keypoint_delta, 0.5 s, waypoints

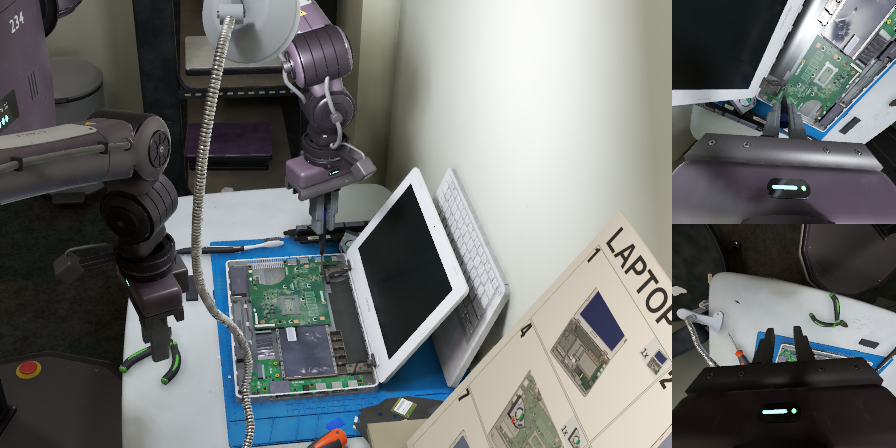R -195 767 788, 0 100 0, -47 0 88, 26. L 11 799 1094, 1 100 0, -83 1 -56, 11. Base. Camera 916, 2 59 81, 100 -4 0

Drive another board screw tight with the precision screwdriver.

R500500500 L499504500509500528492500472 B500500500
